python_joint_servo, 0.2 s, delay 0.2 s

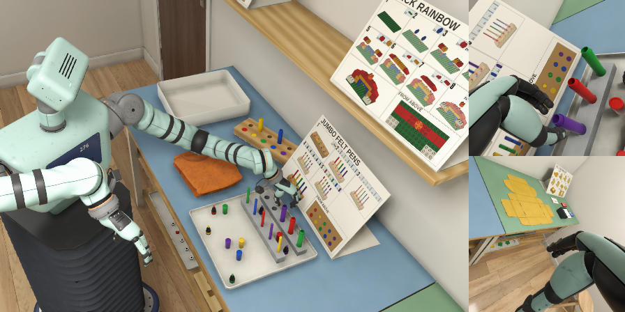R joints 139 71 -104 115 -110 81 -131, 478 -144 1187, 0 0 -100, 100 0 0, 81, tips 13 -10 103, 18 89 104, 3 90 105. L joints 33 43 -2 88 52 -100 69, 573 438 888, 0 0 -100, -85 -52 0, 31, tips 12 -18 105, 17 -61 105, 4 -61 106. Torso joints 246. Base. Camera 1005 -553 2064, -41 62 -67, 81 58 5
right.servo_j([2.421, 1.234, -1.811, 2.003, -1.916, 1.411, -2.291])
right.gripper.move(0.081)
right.move_thumb(0.013, -0.010, 0.103)
right.move_index(0.018, 0.089, 0.104)
right.move_middle(0.003, 0.090, 0.105)
left.servo_j([0.578, 0.754, -0.034, 1.540, 0.905, -1.745, 1.213])
left.gripper.move(0.031)
left.move_thumb(0.012, -0.018, 0.105)
left.move_index(0.017, -0.061, 0.105)
left.move_middle(0.004, -0.061, 0.106)
torso.move(0.246)
base.move(0.000, 0.000, 0.000)

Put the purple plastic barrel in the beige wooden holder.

left.servo_j([0.560, 0.743, -0.051, 1.515, 0.866, -1.683, 1.194])
left.gripper.move(0.032)
